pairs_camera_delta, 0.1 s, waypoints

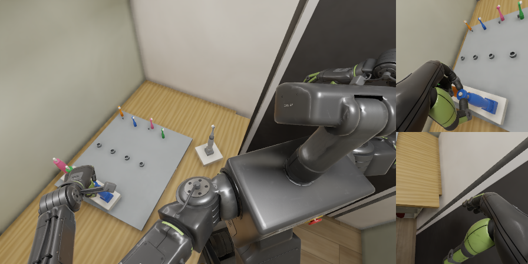R 435 -131 733, -5 58 81, -57 -68 45, 96, tips 15 -12 123, 21 106 124, 4 106 125, -13 107 122, -28 104 102. L -352 180 677, -10 54 84, 30 82 -49, 8, tips 17 -30 106, 18 -61 108, 7 -45 67, -10 -42 59, -22 -40 54. Base. Camera 848, 5 -58 -81

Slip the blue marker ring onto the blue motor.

R: position x=+1 y=+0 z=+0 rotation rx=-0.1 ry=+0.0 rz=+0.0 | L: position x=+0 y=+2 z=+2 rotation rx=-0.2 ry=+0.9 rz=-0.7 grip=-4 thumb thumb_x=-1 thumb_y=-1 thumb_z=-1 index index_x=+1 index_y=+5 index_z=-2 middle middle_x=+0 middle_y=+0 middle_z=+0 ring ring_x=+0 ring_y=+0 ring_z=+0 little little_x=+1 little_y=+0 little_z=-1
